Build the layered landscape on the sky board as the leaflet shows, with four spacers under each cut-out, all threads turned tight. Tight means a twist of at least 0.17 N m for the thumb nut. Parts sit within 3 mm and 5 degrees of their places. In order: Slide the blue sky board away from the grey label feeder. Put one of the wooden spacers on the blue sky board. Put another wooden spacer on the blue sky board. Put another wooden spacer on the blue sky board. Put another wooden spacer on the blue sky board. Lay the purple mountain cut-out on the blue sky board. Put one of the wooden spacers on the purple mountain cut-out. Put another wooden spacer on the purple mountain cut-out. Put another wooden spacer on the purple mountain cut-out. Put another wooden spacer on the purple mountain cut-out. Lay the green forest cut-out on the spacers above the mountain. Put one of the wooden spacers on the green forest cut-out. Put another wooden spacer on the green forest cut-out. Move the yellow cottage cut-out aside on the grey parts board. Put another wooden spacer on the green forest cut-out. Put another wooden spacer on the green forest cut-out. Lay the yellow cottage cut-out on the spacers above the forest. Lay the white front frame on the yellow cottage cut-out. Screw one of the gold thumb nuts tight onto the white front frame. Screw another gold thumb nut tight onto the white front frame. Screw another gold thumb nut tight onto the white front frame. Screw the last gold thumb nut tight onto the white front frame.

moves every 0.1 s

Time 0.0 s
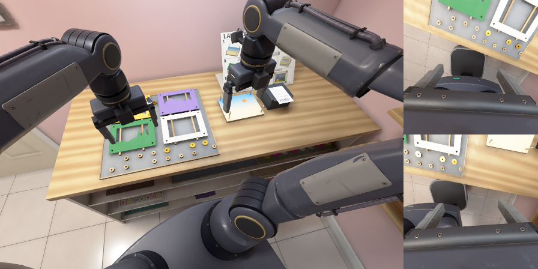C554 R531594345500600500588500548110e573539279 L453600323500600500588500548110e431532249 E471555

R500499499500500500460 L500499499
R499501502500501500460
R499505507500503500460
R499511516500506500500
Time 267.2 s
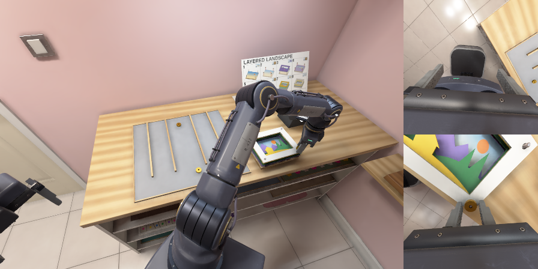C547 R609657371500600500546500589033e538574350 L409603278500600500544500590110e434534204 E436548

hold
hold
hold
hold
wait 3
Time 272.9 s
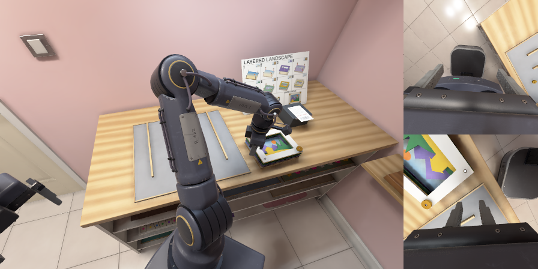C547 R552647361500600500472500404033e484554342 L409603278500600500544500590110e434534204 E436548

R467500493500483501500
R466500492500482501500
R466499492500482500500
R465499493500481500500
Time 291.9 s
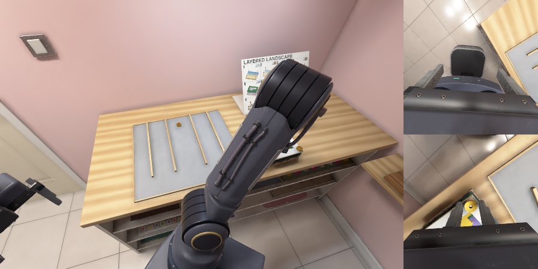C547 R568657358500600500404500527033e537543312 L409602278500600500544500590110e434534204 E436548

R500500499500496500500
R500500499500476500500
R500499499500456500500
R500499499500447500500
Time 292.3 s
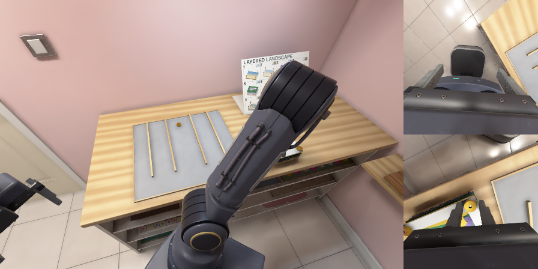C547 R568657358500600500400500493033e539543310 L409603278500600500544500590110e434534204 E436548

R500500499500447500500
R500500499500445500500
R500499499500446500500
R500499499500445500500
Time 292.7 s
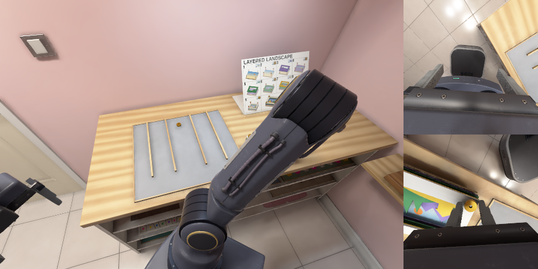C547 R568657358501600500436500423033e544545306 L409602278500600500544500590110e434534204 E436548

R500499499500445500500
R500499499500446500500
R500500499500446500500
R500500499500445500500
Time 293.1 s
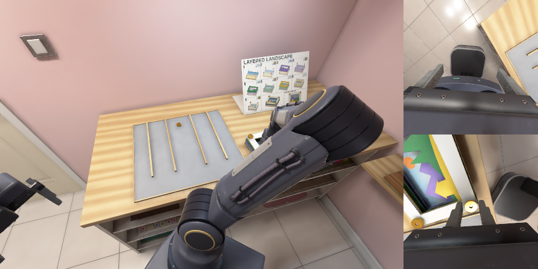C547 R568657358501600500514500401033e551549299 L409602278500600500544500590110e434534204 E436548

R500499499500445500500
R499499499500446500500
R500499499500447500500
R500500499500445500500
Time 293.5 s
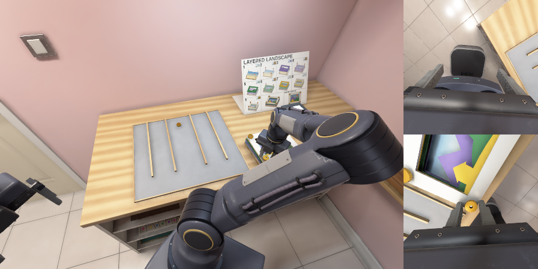C547 R568657358500600501582500443033e560555292 L409602278500600500544500590110e434534204 E436548

R499500499500446500500
R499499499500445500500
R500499499500445500500
R500499499500446500500e517522491
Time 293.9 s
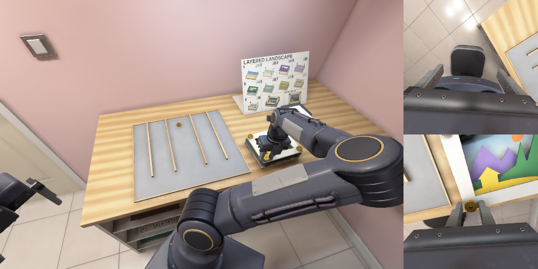C547 R568657358499600501599501511033e568563287 L409602278500600500544500590110e434534204 E436548

R499499499500446500500
R499499499500446500500
R500500500500446499500
R500500499500446500500e512521495
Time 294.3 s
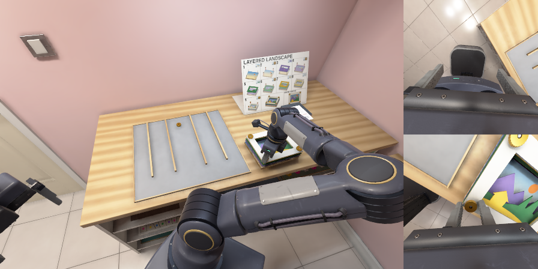C547 R568657358499600500559501581033e574572285 L409603278500600500544500590110e434534204 E436548

R499499499500446500500
R499499499501446500500
R499499499500446500500
R500499499500446500500e508519498
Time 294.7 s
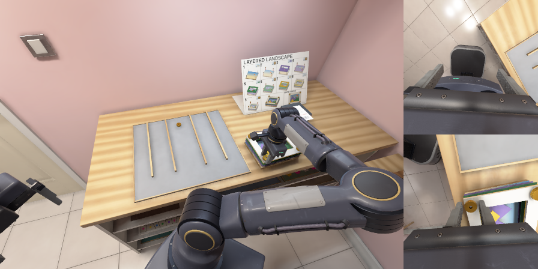C547 R568657358499600500481500598033e578580283 L409602278500600500544500590110e434534204 E436548

R500499499500450500500
R500500499500468500500
hold
hold
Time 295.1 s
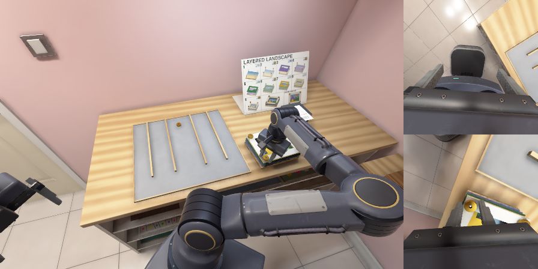C547 R568657358500600499430500571033e580584282 L409602278500600500544500590110e434534204 E436548

R499499499500500500467
hold
hold
R500499499
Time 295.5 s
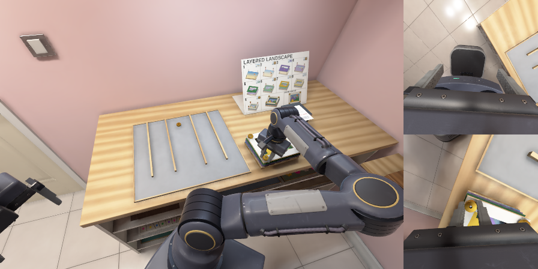C547 R568657358500600499430501571024e579584282 L409602278500600500544500590110e434534204 E436548

hold
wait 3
R500499499501523500500
R500499499501546500500e495488500
R500499499500554500500
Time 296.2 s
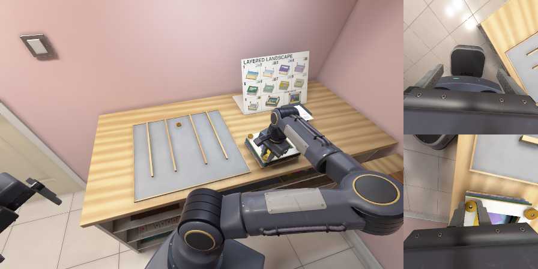C547 R568657358499600499457500590023e578582283 L409602278500600500544500590110e434534204 E436548

R500499499500555500500
R500499499500554500500e492484503
R500499499500554500500
R500499499500554499500
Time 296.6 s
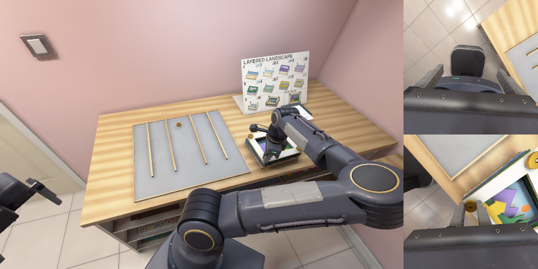C547 R568657358499600500537500593023e575574284 L409602278500600500544500590110e434534204 E436548

R500499499500555499500e489481506
R500499499500554500500
R500499499500555500500
R500499499500554500500
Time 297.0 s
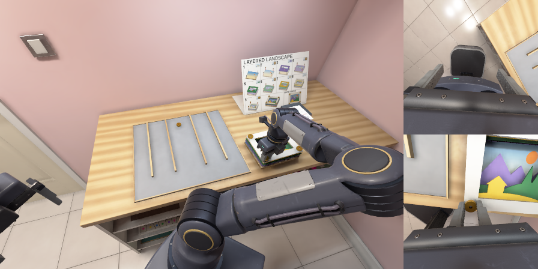C547 R568657358499600500593500536023e570566287 L409602278500600500544500590110e434534204 E436548

R500499499500555500500
R500499499500554500500
R500499499500554500500e483482512
R500499499500554500500
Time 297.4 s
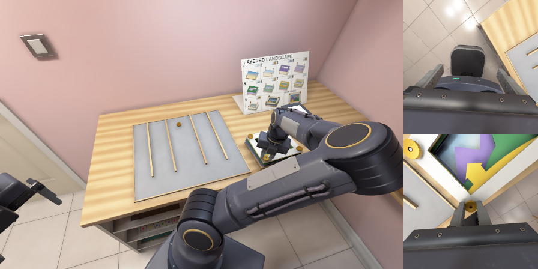C547 R568657358500600501590501456023e562557291 L409603278500600500544500590110e434534204 E436548

R500499499500554500500
R500499499500554500500
R500499499499554500500
R500499499499554500500
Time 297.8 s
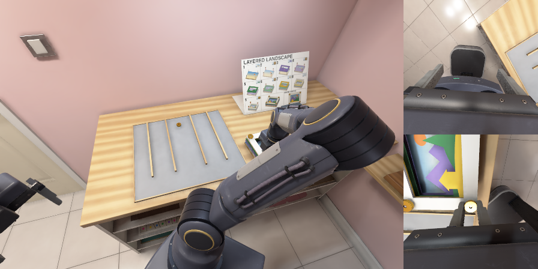C547 R568657358500600501529501404023e553550298 L409603278500600500544500590110e434534204 E436548

R500499499500554500500
R500499499500554499500e483492514
R500499499499554499500
R500499499500554500500
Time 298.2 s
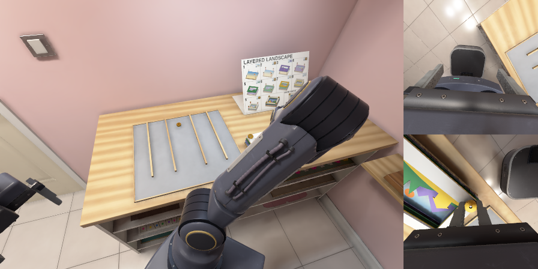C547 R568657358501600500449500414023e546546305 L409602278500600500544500590110e434534204 E436548

R500499499500554500500
R500499499500555500500
R500499499500553500500
R500499499500554500500
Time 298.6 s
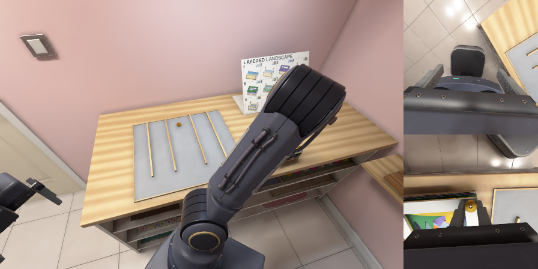C547 R568657358500600500402500479023e540544309 L409602278500600500544500590110e434534204 E436548

R500499499500551500510
R500499499500531500500
hold
R500499499500501500500
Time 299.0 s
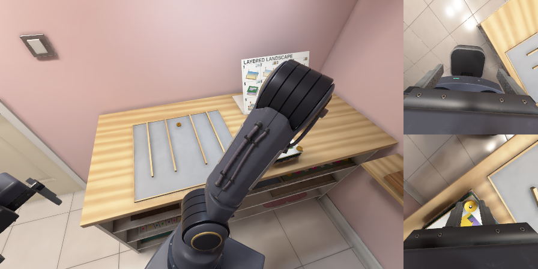C547 R568657358500600499404500527033e537543312 L409602278500600500544500590110e434534204 E436548

R500499499500496500500
R500499499500477500500
R500499499500457500500
R500500499500447500500
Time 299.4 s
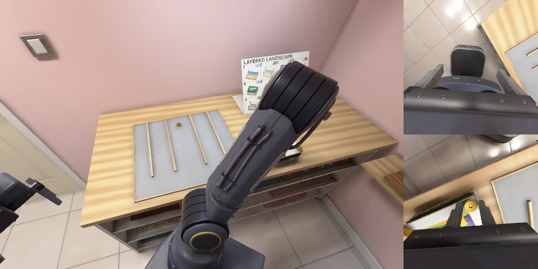C547 R568657358500600499400500504033e539543310 L409602278500600500544500590110e434534204 E436548

R500500499500445500500
R499499499500446500500
R499499499500445500500
R500500499500447500500
